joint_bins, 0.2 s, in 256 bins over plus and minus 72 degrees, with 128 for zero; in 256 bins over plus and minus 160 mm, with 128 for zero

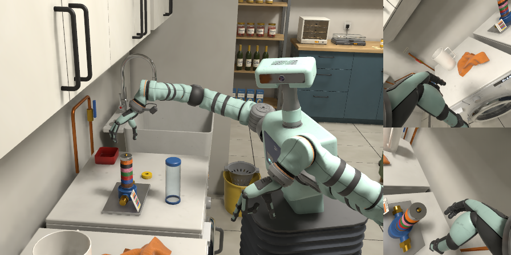R joints 98 60 -61 84 102 -89 63, 639 -184 228, 0 0 -100, 98 19 0, 60, tips 13 3 105, 20 75 106, 5 76 105. L joints -42 85 86 121 131 -101 52, 336 448 268, 0 0 -100, -100 0 0, 61, tips 13 10 103, 13 -89 104, 5 -37 63. Torso joints 197. Base. Camera 642 1286 832, -16 -92 -36, -99 16 2

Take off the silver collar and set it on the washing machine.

132 121 125 128 125 126 140 190 128 128 128 128 128 128 128 128 128 128 128 128 128 128 128 128 192 128 128 128 128 128 128 128 128 128 128 128 128 128
